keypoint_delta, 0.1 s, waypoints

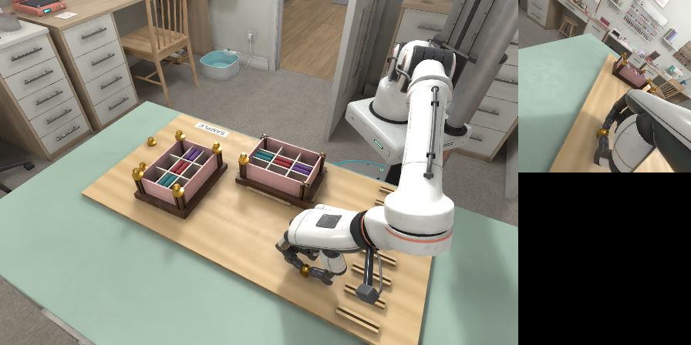R 104 615 332, -1 100 1, -81 -1 58, 2, tips 25 49 154, 26 82 156, 9 61 93, -14 58 83, -30 58 75. Camera 632, 1 70 71, 100 -1 0

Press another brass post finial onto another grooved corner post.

R500482503497501502505501497t501510496i502490495m500501497r499501498l500501498
